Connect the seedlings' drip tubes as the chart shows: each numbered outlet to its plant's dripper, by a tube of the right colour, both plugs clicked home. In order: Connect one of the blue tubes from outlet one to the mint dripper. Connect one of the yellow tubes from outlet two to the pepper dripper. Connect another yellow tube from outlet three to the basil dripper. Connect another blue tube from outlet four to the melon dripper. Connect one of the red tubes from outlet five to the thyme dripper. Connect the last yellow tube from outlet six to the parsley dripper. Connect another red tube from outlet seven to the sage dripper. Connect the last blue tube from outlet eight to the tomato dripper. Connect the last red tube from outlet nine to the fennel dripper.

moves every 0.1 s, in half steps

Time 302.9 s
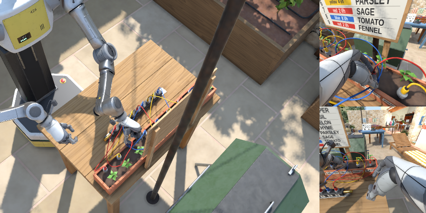C561 R445878407551582527546500411013t516530622i518572624m506546580r489544572e322827393 L514898408500582443400496496000t518460622i519437623m507451567r489454560e471867522

L496494505t503471485
L496490505t503471485
L496496505t504471485
L495504502t504471485
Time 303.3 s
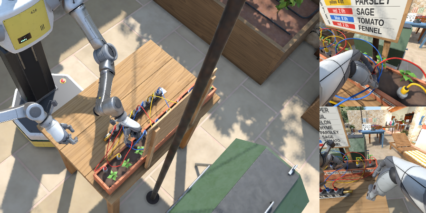C561 R445878407551582527546500411013t516530622i518572624m506546580r489544572e322827393 L514898408499582443400496496000t518459623i519437623m507451567r489454560e471868522

L497506503t504471485
Lt504471485
L497506503t504471485
Lt504471485
Lt503472485
Lt502478488i504522487m500501502r500501502
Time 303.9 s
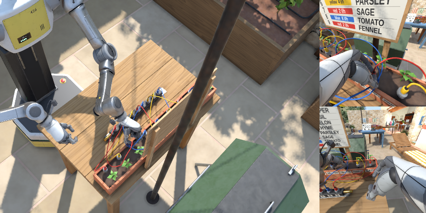C561 R445878407551582527546500411013t516530622i518572624m506546580r489544572e322827393 L514898408499582443400496496000t518459623i519437623m507451567r489454560e471868522

Lt500494496i501507495m500501506r500501506
Lt499508499i499494499m500503509r500503510
L497504503t498511500i498491501m499500507
Lt498512501i498491502m499500507r500501505
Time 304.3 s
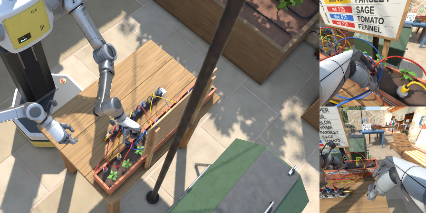C561 R445878407551582527546500411013t516530622i518572624m506546580r489544572e322827393 L514899408499582443400496496010t517467622i518430623m507453576r489457570e470868522

Lt499506501i499495501
Li500499500m500500502
Lt500499500i500501500m500500501
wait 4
L500496504
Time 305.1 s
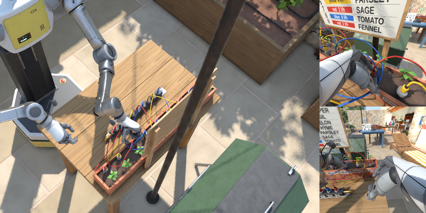C561 R445878407551582527546500411013t516530622i518572624m506546580r489544572e322827393 L514899408499582443400496496014t516470622i518427624m507453580r489457571e470868522

hold
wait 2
L499496502
hold
L498494504
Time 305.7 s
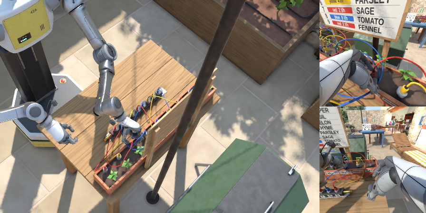C561 R445878407551582527546500411013t516530622i518572624m506546580r489544572e322827393 L514899408499582443400496496014t516470622i518427624m507453580r489457571e470868522

L499492508
L500482515
L500468524e518496514
L501448538e526496525
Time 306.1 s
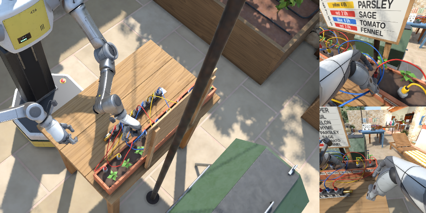C561 R445878407551582527546500411013t516530622i518572624m506546580r489544572e322827393 L514895410499582443400496496014t516470622i518427624m507453580r489457571e472868525

L501430551e527498532
R498496504 L499418561e528496534
L495414566e528494534
R490494507 L484426570e523500537
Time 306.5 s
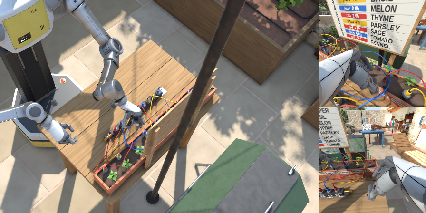C561 R445877407551582527546500411013t516530622i518572624m506546580r489544572e322826393 L513878422500582443400496496014t516470622i518427624m507453580r489457571e478868533

R483490510 L469444576e515510540
R475486513 L449460580e505520544
R468484514 L436474585e496528544
R465486515 L433484586e489532543
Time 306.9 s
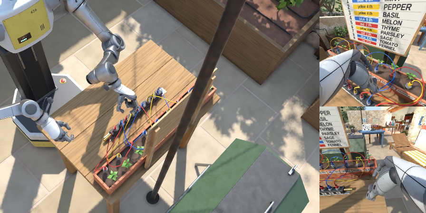C561 R439875409551582526546500411013t516530622i518572624m506546580r489544572e317824393 L503869439500582442400497496014t516470622i518427624m507453580r489457571e480873544

R465492515 L432492584e485532544
R468500514 L434502580e481532542
R470508513 L437510579e478534545
R470512513 L440514576e478532545
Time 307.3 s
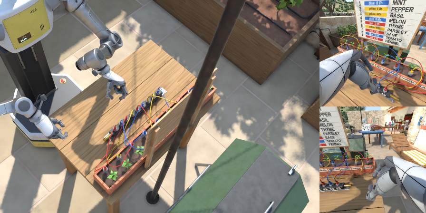C561 R432875412551582526546500411013t516530622i518572624m506546580r489544572e311823395 L489869457500582442400497496014t516470622i518427624m507453580r489457571e475881554

R472512514 L444512572e477528542
R477510512 L455510557e482522531
R485506509 L468508538e488514521
R492502503 L482506521
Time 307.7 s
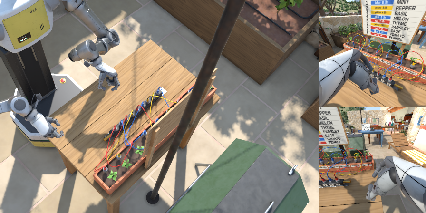C561 R427877414551582526546500411013t516530622i518572624m506546580r489544572e306823396 L479871469500582443400497496014t516470622i518427624m507453580r489457571e471885562

hold
hold
R500498504
R500498504
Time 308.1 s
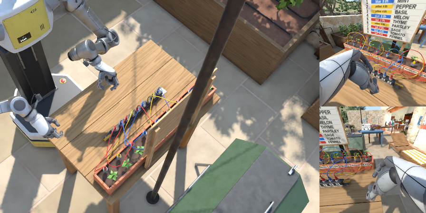C561 R427878414551582527546500411013t516530622i518572624m506546580r489544572e306823396 L478872469499582443400496496014t516470622i518427624m507453580r489457571e471886562

hold
hold
hold
hold
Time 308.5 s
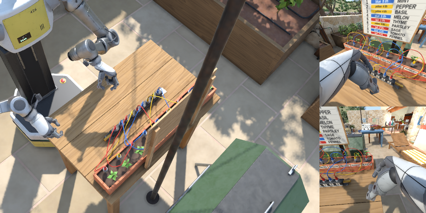C561 R427878414551582527546500411013t516530622i518572624m506546580r489544572e306823396 L478872469499582443400496496014t516470622i518427624m507453580r489457571e471886562

hold
hold
hold
hold
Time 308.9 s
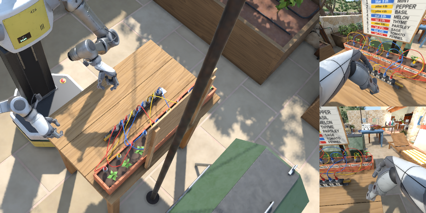C561 R427878414551582527546500411013t516530622i518572624m506546580r489544572e306823396 L478872469499582443400496496014t516470622i518427624m507453580r489457571e471886562

done
